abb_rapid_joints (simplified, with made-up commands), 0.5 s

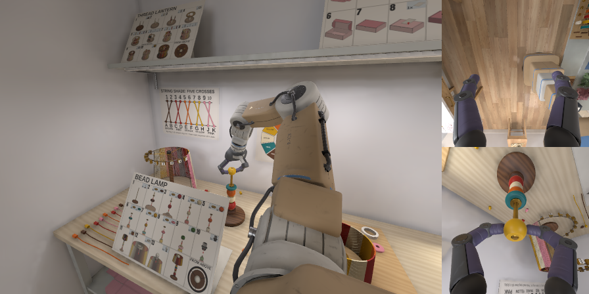R joints 9 125 -37 82 -48 24 45, 263 -750 232, 25 -27 -93, 75 67 0, 30, tips 0 -24 129, 0 23 130. L joints 139 27 -137 75 -84 45 -148, 435 362 296, 0 0 -100, 0 -100 0, 126, tips 0 75 146, 0 -74 147. Torso joints 481. Base. Head -69 19. Camera 56 -88 593, 34 -88 -33, -93 -36 0
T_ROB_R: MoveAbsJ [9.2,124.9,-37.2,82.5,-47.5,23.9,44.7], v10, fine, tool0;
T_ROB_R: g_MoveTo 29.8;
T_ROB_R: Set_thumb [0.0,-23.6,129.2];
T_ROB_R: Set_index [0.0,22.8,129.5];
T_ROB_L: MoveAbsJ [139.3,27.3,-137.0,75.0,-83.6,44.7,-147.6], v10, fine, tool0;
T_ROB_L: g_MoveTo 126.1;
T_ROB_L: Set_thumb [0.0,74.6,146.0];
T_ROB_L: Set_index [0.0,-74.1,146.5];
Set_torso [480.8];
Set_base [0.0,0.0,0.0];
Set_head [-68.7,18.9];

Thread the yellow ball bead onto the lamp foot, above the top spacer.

T_ROB_R: MoveAbsJ [10.8,118.8,-41.0,84.8,-44.3,16.5,45.3], v150, fine, tool0;
T_ROB_R: g_MoveTo 14.9;
T_ROB_R: Set_thumb [0.0,-15.5,125.8];
T_ROB_R: Set_index [0.0,9.9,124.4];
T_ROB_L: MoveAbsJ [139.3,27.4,-137.0,75.0,-83.5,44.7,-147.6], v10, fine, tool0;
Set_base [0.2,0.0,0.0];
Set_head [-68.7,19.1];
